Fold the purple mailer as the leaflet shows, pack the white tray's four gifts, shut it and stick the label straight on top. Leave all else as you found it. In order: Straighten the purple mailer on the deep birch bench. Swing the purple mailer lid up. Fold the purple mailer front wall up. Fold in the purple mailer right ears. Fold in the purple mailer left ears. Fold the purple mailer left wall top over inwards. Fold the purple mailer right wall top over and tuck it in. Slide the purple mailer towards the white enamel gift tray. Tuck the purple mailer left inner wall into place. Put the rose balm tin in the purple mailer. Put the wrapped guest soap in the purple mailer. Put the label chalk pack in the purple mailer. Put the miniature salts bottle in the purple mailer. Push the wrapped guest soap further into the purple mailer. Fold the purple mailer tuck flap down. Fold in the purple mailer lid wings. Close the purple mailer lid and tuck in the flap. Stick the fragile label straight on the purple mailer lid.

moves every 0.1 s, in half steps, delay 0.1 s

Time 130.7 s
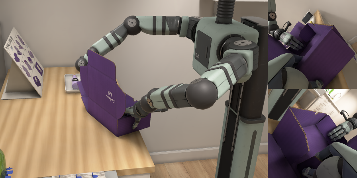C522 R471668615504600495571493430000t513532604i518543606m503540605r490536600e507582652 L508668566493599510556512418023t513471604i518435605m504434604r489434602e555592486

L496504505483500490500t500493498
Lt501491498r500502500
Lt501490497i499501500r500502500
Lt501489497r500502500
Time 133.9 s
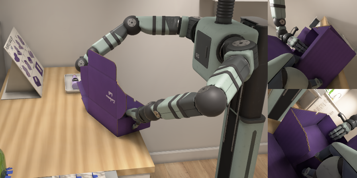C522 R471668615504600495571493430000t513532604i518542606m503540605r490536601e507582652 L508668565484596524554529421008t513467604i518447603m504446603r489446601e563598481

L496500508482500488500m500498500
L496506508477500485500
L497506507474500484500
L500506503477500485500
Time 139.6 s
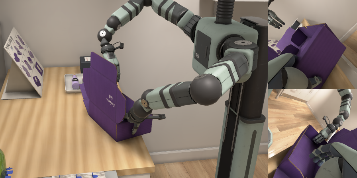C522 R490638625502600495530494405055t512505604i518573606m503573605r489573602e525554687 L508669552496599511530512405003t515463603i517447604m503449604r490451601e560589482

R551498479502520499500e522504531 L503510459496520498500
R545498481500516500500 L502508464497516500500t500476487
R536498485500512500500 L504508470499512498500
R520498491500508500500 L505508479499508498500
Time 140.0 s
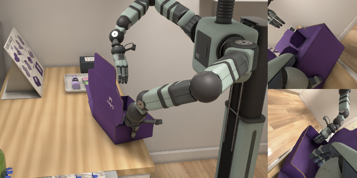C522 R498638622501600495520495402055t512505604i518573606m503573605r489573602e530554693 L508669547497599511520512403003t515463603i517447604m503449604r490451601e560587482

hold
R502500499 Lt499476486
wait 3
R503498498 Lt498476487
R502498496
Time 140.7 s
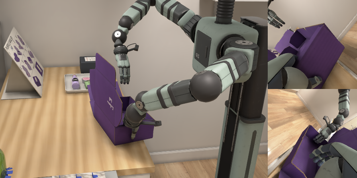C522 R499638621501600495518495402055t512505604i518573606m503573605r489573602e530555693 L508669546497599511518512402003t515463603i517447604m503449604r490451601e559587482

hold
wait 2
L507506495
L507502495t497476487
L505500497
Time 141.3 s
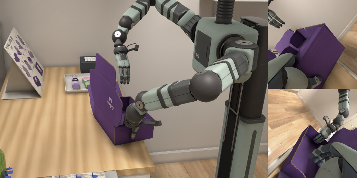C522 R499638621501600495519495402055t512505604i518573606m503573605r489573602e530554693 L508668546498599511519511402003t514464603i517447604m503449604r490451601e560587482

L505496497
L505496497497504500500
L504498499500508500500
L504500502500510500500
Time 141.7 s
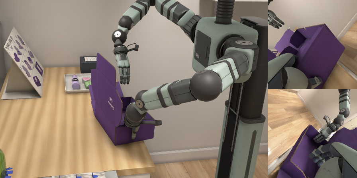C522 R499638621501600495519495402055t512505604i518573606m503573605r489573602e530554693 L508668545498599511515511402003t514464604i517447604m503449604r490451601e559586482

L506500501500510500500
L504498499500510500500
R503500500 L504498499500510500500
hold
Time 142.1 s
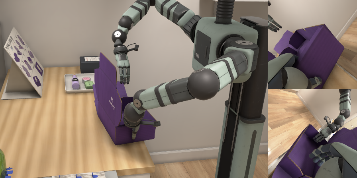C522 R499638621501600495519495402055t512505604i518573606m503573605r489573602e530554693 L509668545499599511509511401003t514464604i517447604m503450604r490452600e558586483

Lt496475486i500517493
hold
hold
hold
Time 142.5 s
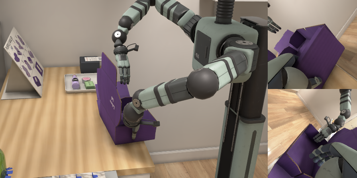C522 R499638621501600495519495402055t512505604i518573606m503573605r489573602e530555693 L509668545499599511509511401003t514464604i518447604m503450604r490452600e557585483

hold
hold
hold
R502504548486504498500 L502498499498506501500
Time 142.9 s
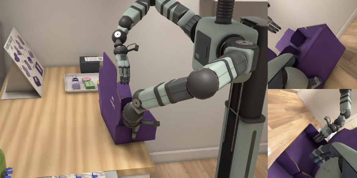C522 R499638621501600495519495402055t512505604i518573606m503573605r489573602e530555693 L509668545499599511509511401003t513464604i518447604m503450604r490451601e557585483

R504512595473506497500 L502498499498510501500
R506516620465508495500 L502498503500512500500
R507518617463508497500 L502498503500512500500
R508532605459510494500 L502502499
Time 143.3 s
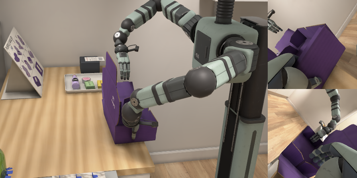C522 R499641642503596472513472405055t512505604i518573606m503573605r489573602e545567710 L509668545500599510501510401003t513464604i518447604m503450604r490451601e555585485

R511544588457510494500 L502504496
R513542557465508495500 L502504496
R511532526477506499500 L502504499
R508528511483504500500
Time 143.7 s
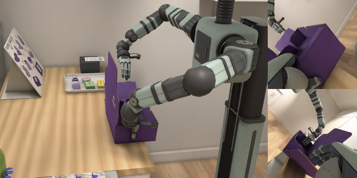C522 R501649655503585448506448415055t512505604i518573606m503573605r489573602e552579714 L509668545500599510500510401003t513464604i518447604m503450604r490451601e555585485

R507526510483504500500 L503506498
R508526511482504498500 Lt495476487m501507497r500501499
R508526511482506498500
R509524509483504500500
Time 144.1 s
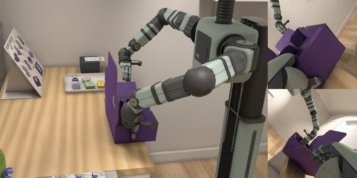C522 R502655657502578437503437422055t512505604i518573606m503573605r489573602e550585714 L509668545500599510500510401003t513464604i518447604m503450604r490451600e555585485

R507522507486504500500
R507520507487504499500
R509518506487504499500
R508518504487502499500
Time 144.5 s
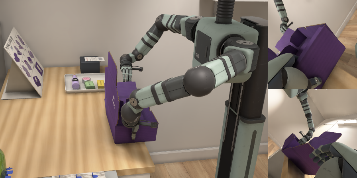C522 R503659659501571430502430429055t512505604i518573606m503573605r489573602e548593712 L509668545500599510500510401003t513464604i518447604m504450604r490451600e555585485

R508520504487502499500
R509520506487502499500
R509520506486502500500
R509520509487504499500
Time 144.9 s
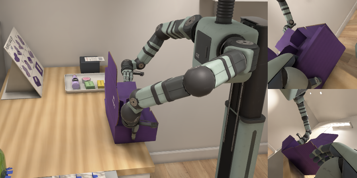C522 R504663660500564423501423436055t512505604i518573606m503573605r489573602e550606709 L509668545500599510500510401003t513464604i518447604m504450604r490451600e555585485

R507514507492504499500
Lr500501500
hold
hold
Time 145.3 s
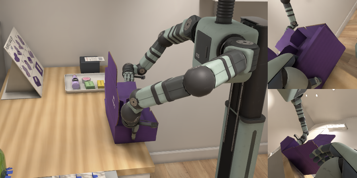C522 R505665661499561421499421439055t512505604i518573606m503573605r489573602e553611708 L509668545500599511500511401003t513464604i518447604m504450604r490451600e555585485

hold
R505512472490502500500
R505520445481504501500
R500502434483500500500 L502508499
R489472439491494501500
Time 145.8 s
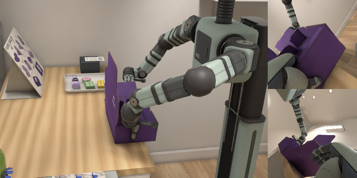C522 R505667654498554416498416446055t512505604i518573606m503573605r489573602e552617705 L509668545500599510500510401003t513464604i518447604m504450604r490451600e555585485

R484450443498490501500
R485442447506488501500
R485454447507486500500
R481472442503484500500
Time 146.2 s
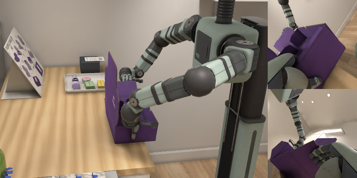C522 R502657642504554416503416446055t512505604i518573606m503573605r489573602e544606706 L509669545500599511500511401003t513464604i518447604m504450604r490451600e555585485

R476492441500484500500
R471506445497486500500
R474510445497488500500
R484508445497490500500
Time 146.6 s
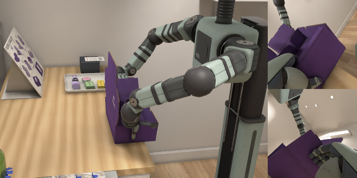C522 R497656630514553417509415447055t512505604i518573606m503573605r489573602e536610698 L509669545500599511500511401003t513464604i518447604m504450604r490451600e555585485

R494498443m501500500 L503506498
R505494445500498500500
R508492463
hold
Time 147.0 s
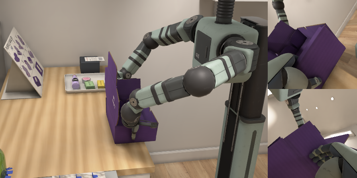C522 R496656618517553417511415448055t512505604i518572606m504573605r489573602e531610694 L509668545500599511500511401003t513464604i518447604m504450604r490451600e555585485

R503498498m499500500
hold
R502498496
R503494483i500502499
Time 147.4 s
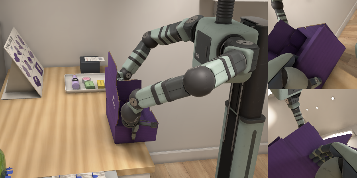C522 R496656618517553417510415448055t512505604i518572606m503573605r489573602e531610694 L509668545500599511500511401003t513464604i518447604m504450604r490451600e555585485

R504492468497500500500
R503490459
R503490456502498499500
R505492462517498503500i499502500m500502501
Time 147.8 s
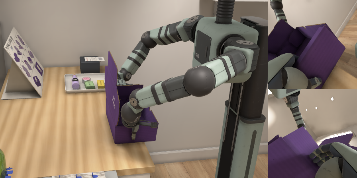C522 R497654611517552416511414449053t512505604i518574605m503569604r489573602e528609692 L509668545500599510500510401003t513465604i518448604m504450604r490451600e555585485

R507496468531498505500i500500501m500505502
R505498479539500510500e477418506
R507500485540500508500m500504501
R506500488540500508500i500499500
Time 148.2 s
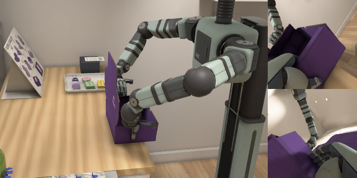C522 R497654607514571431515429431056t512505604i518574606m503574605r489573602e524593693 L509668545500599510500510401003t513465604i518448604m504450604r490451600e555585485

R505502489542500507500
R504502488540500508500
R504502488540498508500m501500501
R504504488540498508500
